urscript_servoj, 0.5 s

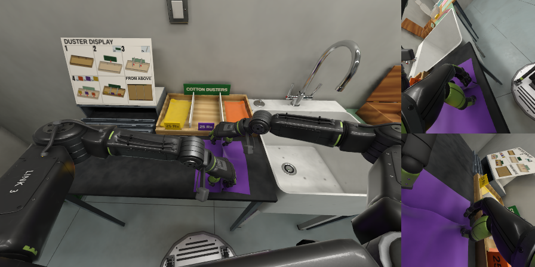R joints 79 57 -96 108 79 -32 -15, 490 -154 12, 23 3 -97, 42 90 12, 29, tips 15 25 125, 24 69 126, 6 71 126, -10 40 66, -21 39 60. L joints 83 13 -100 113 70 -50 12, 303 -112 11, 4 6 -100, 4 100 6, 35, tips 15 -22 124, 23 -76 125, 7 -69 125, -10 -40 66, -22 -39 59. Torso joints 398. Base. Head -8 47. Camera 102 -13 508, 67 -9 -73, -14 -99 0
servoj([1.3785, 0.9941, -1.6719, 1.8903, 1.3789, -0.5665, -0.2681]) # right
rq_move(177) # right
set_thumb([0.015, 0.025, 0.125]) # right
set_index([0.024, 0.069, 0.126]) # right
set_middle([0.006, 0.071, 0.126]) # right
set_ring([-0.010, 0.040, 0.066]) # right
set_little([-0.021, 0.039, 0.060]) # right
servoj([1.4453, 0.2214, -1.7402, 1.9693, 1.2247, -0.8665, 0.2085]) # left
rq_move(162) # left
set_thumb([0.015, -0.022, 0.124]) # left
set_index([0.023, -0.076, 0.125]) # left
set_middle([0.007, -0.069, 0.125]) # left
set_ring([-0.010, -0.040, 0.066]) # left
set_little([-0.022, -0.039, 0.059]) # left
set_torso([0.398])
set_base([0.000, 0.000, 0.0000])
set_head([-0.1403, 0.8186])

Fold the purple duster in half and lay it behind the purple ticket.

servoj([1.4160, 0.9780, -1.6909, 1.8857, 1.3617, -0.6496, -0.2304]) # right
rq_move(230) # right
set_thumb([0.015, 0.035, 0.125]) # right
set_index([0.024, 0.057, 0.126]) # right
set_middle([0.006, 0.059, 0.126]) # right
servoj([1.4035, 0.2456, -1.7336, 1.9758, 1.1820, -0.8002, 0.1947]) # left
rq_move(192) # left
set_thumb([0.015, -0.030, 0.124]) # left
set_index([0.023, -0.076, 0.126]) # left
set_middle([0.007, -0.059, 0.125]) # left
set_little([-0.021, -0.040, 0.059]) # left
set_base([0.000, 0.000, 0.0001])
